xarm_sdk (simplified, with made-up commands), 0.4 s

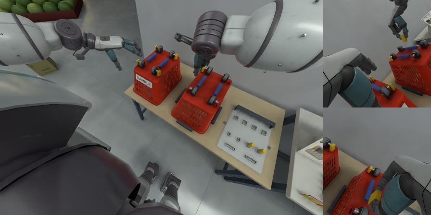R 582 66 422, 2 0 -100, 98 -18 2, 9, tips 22 37 153, 23 78 155, 9 56 79. L 481 430 416, 31 -29 -91, -68 60 -42, 119, tips 21 14 152, 30 -130 154, 6 -130 154. Base. Camera 108 31 809, 43 23 -87, 47 -88 0
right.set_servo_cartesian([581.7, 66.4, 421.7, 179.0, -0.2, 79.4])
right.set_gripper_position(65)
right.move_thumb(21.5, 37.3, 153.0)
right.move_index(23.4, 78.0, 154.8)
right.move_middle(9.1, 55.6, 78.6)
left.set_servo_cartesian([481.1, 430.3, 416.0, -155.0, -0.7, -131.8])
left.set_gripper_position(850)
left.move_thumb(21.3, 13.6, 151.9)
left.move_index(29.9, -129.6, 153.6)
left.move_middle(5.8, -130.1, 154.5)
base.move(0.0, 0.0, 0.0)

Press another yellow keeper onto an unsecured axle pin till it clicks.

right.set_servo_cartesian([584.7, 96.0, 342.9, 178.5, -0.4, 78.9])
right.set_gripper_position(0)
right.move_thumb(23.6, 52.2, 149.0)
right.move_index(25.2, 65.1, 150.8)
right.move_middle(9.1, 56.0, 78.7)
left.set_servo_cartesian([481.2, 429.8, 417.0, -154.9, -0.7, -131.8])
left.move_middle(5.7, -130.1, 154.5)
